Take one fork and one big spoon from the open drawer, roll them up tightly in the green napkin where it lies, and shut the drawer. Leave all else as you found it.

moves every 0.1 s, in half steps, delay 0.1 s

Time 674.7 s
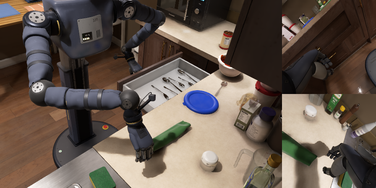C539 R513690400486598515565521427038t515520625i521574625m504573626r488574622l472575609e424646423 L509755597513598482444522580009t515466624i521441625m504442625r488441621l472438609e538651624

L569496424502492504500m500497500
L572496424503494502500
L571496425503494502500m499497500
L571496425503492502500
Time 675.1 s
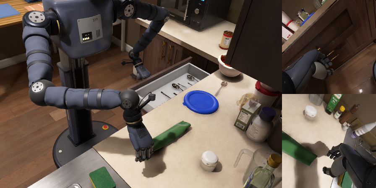C539 R513690400486598515565521427038t515520625i521574625m504573626r488574622l472575609e424646423 L525755579511598485439518577010t515466625i521441625m504441625r488441621l472438609e545644621

L571496425505492504500
L571496425502492504500e518490481
L571496425502492504500m500498501
L571496425503492502500
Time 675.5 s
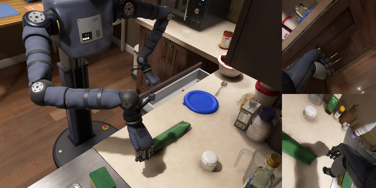C539 R513690400486598515565521427038t515520625i521574625m504573626r488574622l472575609e424646423 L538754565510599488434516574010t515466625i521441625m504440625r488441621l472438609e547643619

L572496424503494502500
L571496425503494502500m500499501
L571496425503492502500
L570496427503492502500
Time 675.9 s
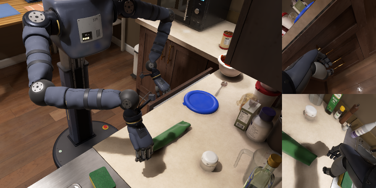C539 R513690400486598515565521427038t515520625i521574625m504573626r488574622l472575609e424646423 L552754550509599491431513571010t515466625i521441625m504440626r488441621l472438609e550644614

L563496432502494504500m500499500e517512463
L556498442502494504500
L546498454503494502500
L533498465m500499500
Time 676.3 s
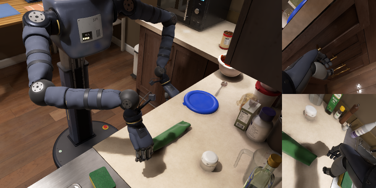C539 R513690400486598515565521427038t515520625i521574625m504573626r488574622l472575609e424646423 L565754536507599493427510568010t515466625i521441625m504440626r488441621l472438609e553647607

L518498481
L507498493m500500499
hold
Lm500501500
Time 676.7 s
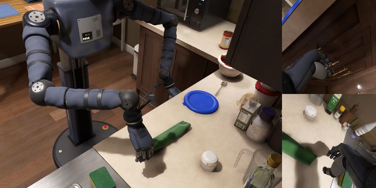C539 R513690400486598515565521427038t515520625i521574625m504573626r488574622l472575609e424646423 L570754531507600494426509567011t515466625i521441625m504440626r488441621l472438609e554648604

hold
L502500497
L506500492
L509500491
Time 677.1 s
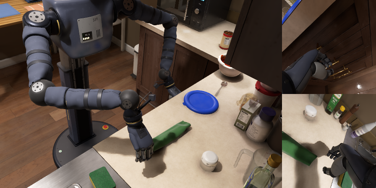C539 R513690400486598515565521427038t515520625i521574625m504573626r488574622l472575609e424646423 L570754531506600494426509567010t515466625i521441625m504441626r488441621l472438609e554649604

L507500493
L507500493
L507500490
L510498490
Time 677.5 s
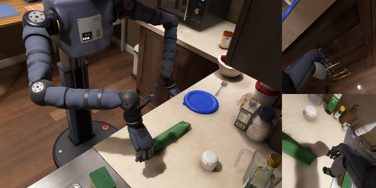C539 R513690400486598515565521427038t515520625i521574625m504573626r488574622l472575609e424646423 L571754529506600494426509567010t515466625i521441625m504441625r488441621l472438609e554649603

L500500500m500498500
hold
Lm500497500
Lm500499500
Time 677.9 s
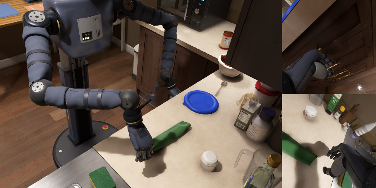C539 R513690400486598515565521427038t515520625i521574625m504573626r488574622l472575609e424646423 L572754529507600493426510566010t515466625i521441625m504441625r488441621l472438609e554649603

Lm500498501
hold
L497498500
L485498514
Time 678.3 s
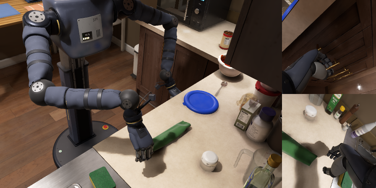C539 R513690400486598515565521427038t515520625i521574625m504573626r488574622l472575609e424646423 L571754529507600493426509566010t515466625i521441625m504440626r488441621l472438609e554649603

L471498531502500501500
L455500549m500501500
L446500557
L452500549
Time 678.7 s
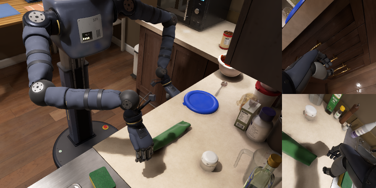C539 R513690400486598515565521427038t515520625i521574625m504573626r488574622l472575609e424646423 L564754537506600494426509566010t515466625i521441625m504440626r488441621l472438609e553648607

L465500534502498501500
L483500517
hold
hold
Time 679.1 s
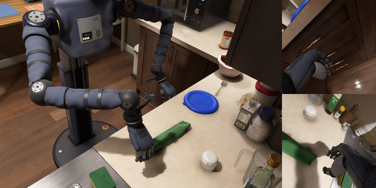C539 R513690400486598515565521427038t515520625i521574625m504573626r488574622l472575609e424646423 L558753543506600495425508566010t515466625i521441625m504441626r488441621l472438609e551646612

hold
hold
hold
hold
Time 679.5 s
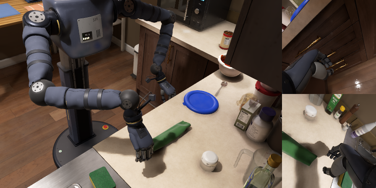C539 R513690400486598515565521427038t515520625i521574625m504573626r488574622l472575609e424646423 L558753543506600495425508566010t515466625i521441625m504441626r488441621l472438609e551646612

hold
hold
hold
hold
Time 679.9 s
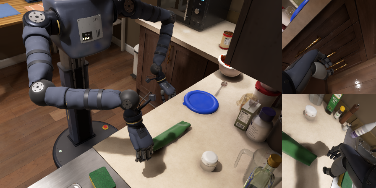C539 R513690400486598515565521427038t515520625i521574625m504573626r488574622l472575609e424646423 L558754543506600495425508566010t515466625i521441625m504441626r488441621l472438609e551646612

done
